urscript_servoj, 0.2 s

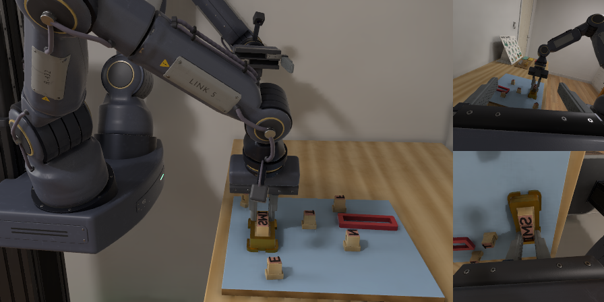R joints 36 33 36 106 -22 50 96, 435 -197 852, -3 39 -92, -100 -7 1, 20. L joints 1 15 -20 120 75 80 45, 413 118 1058, 28 -96 -7, -96 -28 8, 110. Torso joints 455. Base. Camera 477 -951 1236, -13 93 -34, 99 14 0
servoj([0.6361, 0.5846, 0.6327, 1.8488, -0.3762, 0.8734, 1.6817]) # right
rq_move(209) # right
servoj([0.0240, 0.2643, -0.3494, 2.0966, 1.3040, 1.3900, 0.7782]) # left
rq_move(0) # left
set_torso([0.455])
set_base([0.000, 0.000, 0.0000])

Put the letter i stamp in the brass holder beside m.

servoj([0.6354, 0.5838, 0.6323, 1.8486, -0.3770, 0.8741, 1.6831]) # right
rq_move(181) # right
